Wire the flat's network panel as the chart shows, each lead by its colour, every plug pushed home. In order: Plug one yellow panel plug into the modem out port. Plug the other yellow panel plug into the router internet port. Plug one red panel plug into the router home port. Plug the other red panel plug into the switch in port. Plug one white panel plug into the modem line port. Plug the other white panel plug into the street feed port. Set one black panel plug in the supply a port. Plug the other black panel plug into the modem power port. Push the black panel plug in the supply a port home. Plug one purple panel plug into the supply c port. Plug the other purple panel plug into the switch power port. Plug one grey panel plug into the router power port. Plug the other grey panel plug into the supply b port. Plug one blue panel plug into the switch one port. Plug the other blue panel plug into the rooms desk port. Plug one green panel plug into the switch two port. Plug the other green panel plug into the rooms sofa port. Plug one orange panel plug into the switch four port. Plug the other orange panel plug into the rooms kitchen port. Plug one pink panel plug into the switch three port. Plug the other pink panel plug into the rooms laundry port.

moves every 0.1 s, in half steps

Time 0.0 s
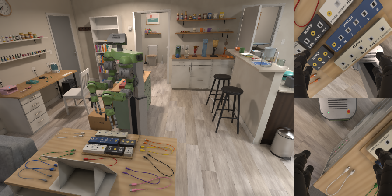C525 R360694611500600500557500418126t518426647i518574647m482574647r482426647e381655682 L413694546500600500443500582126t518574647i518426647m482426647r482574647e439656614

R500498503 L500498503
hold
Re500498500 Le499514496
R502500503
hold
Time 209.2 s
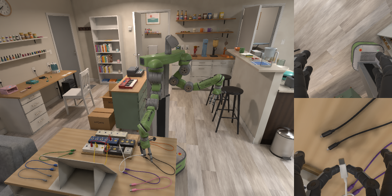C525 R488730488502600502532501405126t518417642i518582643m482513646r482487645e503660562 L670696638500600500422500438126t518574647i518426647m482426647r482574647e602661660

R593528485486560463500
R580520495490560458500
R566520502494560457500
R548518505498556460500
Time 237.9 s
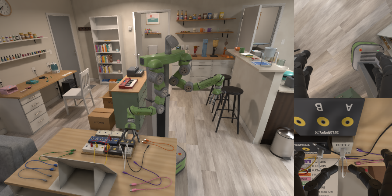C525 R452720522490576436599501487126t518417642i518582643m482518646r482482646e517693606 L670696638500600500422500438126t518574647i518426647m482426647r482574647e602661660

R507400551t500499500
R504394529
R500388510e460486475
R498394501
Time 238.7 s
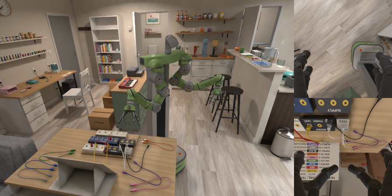C525 R453683529490576436599501487126t518416642i518582643m482518646r482482647e508686599 L670696638500600500422500438126t518574647i518426647m482426647r482574647e602661660

hold
hold
R498500501
hold
B497496500
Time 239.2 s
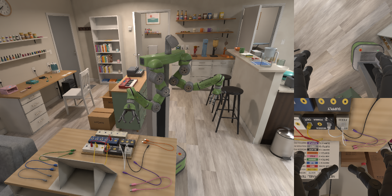C525 R453681529490576436599501487126t518416642i518582643m482518646r482482647e507685599 L670696638500600500422500438126t518574647i518426647m482426647r482574647e602661660

B492489500
B485480500
B479473500
B474465500
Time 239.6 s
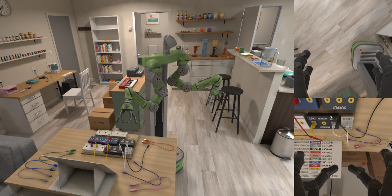C525 R445681529490576436599502487126t518416642i518582643m482518646r482482647e498685599 L663696638499600500422500438126t518574647i518426647m482426647r482574647e593661660

B469459500
B464453500
B461449500
B459445500
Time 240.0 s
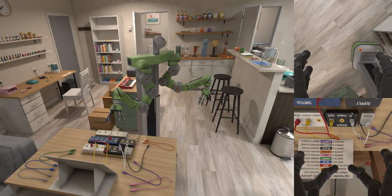C525 R421681528490576436599501487126t518416642i518582643m482518646r482482647e475685598 L638696637500600500422500438126t518574647i518426647m482426647r482574647e570661659

B457443500
B456442500
B456443501
B457444501
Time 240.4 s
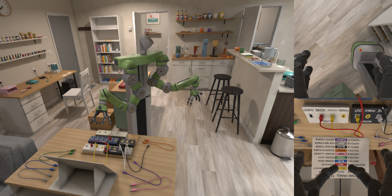C525 R391681527491576436599501487126t518416642i518582643m482518646r482482647e446685597 L608696636500600500422500438126t518574647i518426647m482426647r482574647e541661658

B459446500
B462449500
B466454500
B470460500
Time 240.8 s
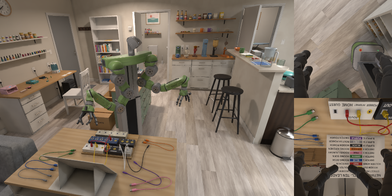C525 R364682526491576436599501487126t518416642i518582643m482518646r482482647e419685596 L582696636500600500422500438126t518574647i518426647m482426647r482574647e514661657

R506498501 B475467500
B481474500
B487482500
B493491500
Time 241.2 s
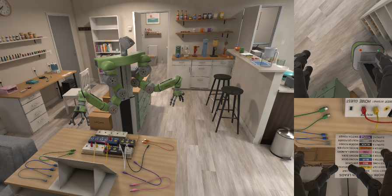C525 R350682526491576436599501487126t518416642i518582643m482518646r482482647e405685596 L567695635500600500422500438126t518574647i518426647m482426647r482574647e500661657

hold
hold
hold
hold
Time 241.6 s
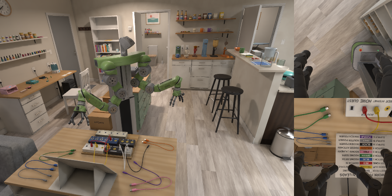C525 R351681526490576436599501487126t518416642i518582643m482518646r482482647e404685596 L568696635500600500422500437126t518574647i518426647m482426647r482574647e499661657

hold
hold
R505484497
R517466490
